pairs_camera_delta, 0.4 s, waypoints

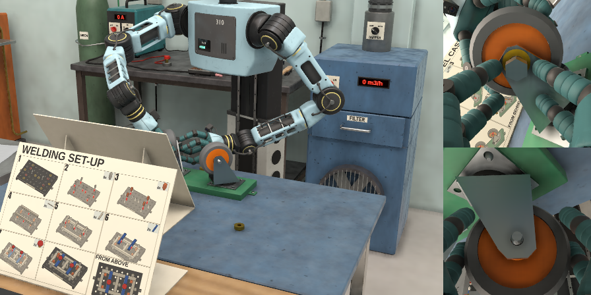R -186 0 1825, 52 72 47, -37 -31 88, 74, tips 18 -45 131, 19 45 131, -19 54 130, -19 -54 130. L -125 2 1834, -94 8 -34, -20 66 72, 26, tips 19 21 131, 19 -21 131, -19 -20 131, -19 27 130. Base. Camera 1495, 1 -95 -33

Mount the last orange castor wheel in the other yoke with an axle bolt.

R: position x=+0 y=-1 z=+0 rotation rx=+0.0 ry=+0.0 rz=-0.1 grip=+1 thumb thumb_x=+0 thumb_y=-1 thumb_z=+0 index index_x=+0 index_y=+0 index_z=+0 middle middle_x=+0 middle_y=-50 middle_z=-7 ring ring_x=+0 ring_y=+50 ring_z=-7 | L: position x=+16 y=-7 z=+3 rotation rx=+0.5 ry=-1.5 rz=-1.8 grip=-1 thumb thumb_x=+0 thumb_y=+0 thumb_z=+0 index index_x=+0 index_y=+0 index_z=+0 middle middle_x=+0 middle_y=+0 middle_z=+0 ring ring_x=+0 ring_y=-4 ring_z=+1 | base forward=+0 left=+0 turn_left=+0.0
